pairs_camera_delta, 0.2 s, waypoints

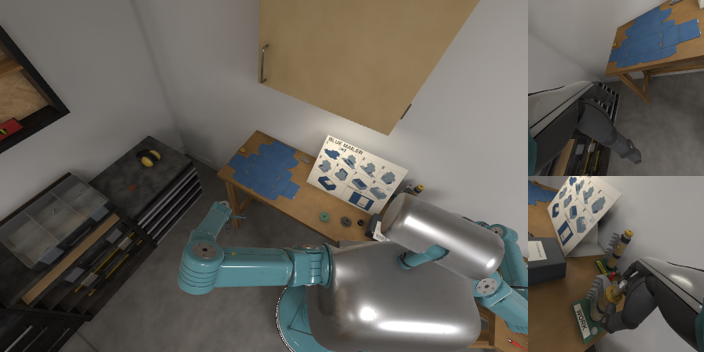R 828 242 1101, -30 55 78, -6 -82 56, 26, tips 16 18 106, 16 76 107, 7 43 73. L -163 190 1025, -1 70 72, 22 70 -68, 96, tips 15 12 123, 21 -106 124, 4 -106 125. Base. Camera 1149, 4 -57 -82

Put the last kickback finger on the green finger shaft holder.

R: position x=+17 y=-7 z=-8 grip=-1 thumb thumb_x=+0 thumb_y=+0 thumb_z=+0 index index_x=+0 index_y=+0 index_z=+0 middle middle_x=+0 middle_y=+0 middle_z=+0 | base forward=+0 left=+0 turn_left=+0.0
